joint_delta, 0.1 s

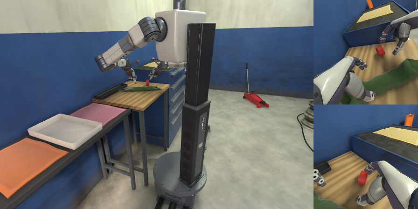R joints 13 41 -45 113 -4 -61 111, 527 -173 931, 37 46 -81, 78 -63 0, 78, tips 15 0 124, 23 93 125, 6 93 125, -10 40 66, -21 39 60. L joints 55 28 -80 86 62 -41 24, 544 -10 932, -18 -22 -96, -78 63 0, 77, tips 15 -1 124, 24 -92 125, 6 -92 126, -10 -40 66, -21 -39 60. Torso joints 848. Base. Camera -636 848 1343, 66 -63 -41, -70 -72 -3

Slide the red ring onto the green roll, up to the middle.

R498507518464502568514499t500500500i500500500m500500500r500500500l500500500 L500500500499502501498499t500501500i500499500m500500500r500500500l500500500 B500500500
